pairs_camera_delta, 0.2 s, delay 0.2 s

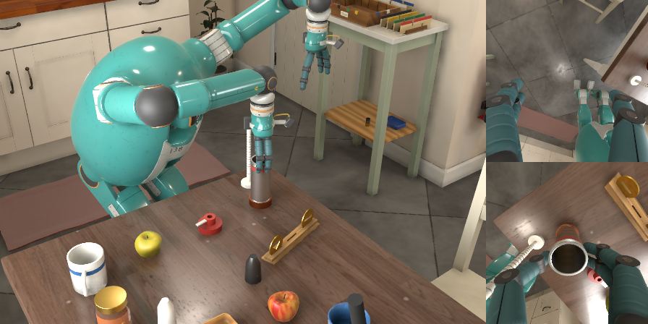R 48 -1 1539, 0 86 51, 13 51 -85, 45, tips 0 -31 145, 12 32 146, -12 31 146. L 217 -260 1761, 0 86 51, -53 44 -73, 126, tips 0 75 145, 12 -74 147, -12 -74 147. Base. Camera 922, 0 -86 -51

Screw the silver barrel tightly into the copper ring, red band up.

R: position x=+0 y=+0 z=-1 rotation rx=-0.1 ry=+32.9 rz=+19.9 grip=-15 thumb thumb_x=+0 thumb_y=+15 thumb_z=-4 index index_x=+0 index_y=-12 index_z=-2 middle middle_x=+0 middle_y=-12 middle_z=-3 | L: position x=+0 y=+0 z=-1 | base forward=+0 left=+0 turn_left=+0.0
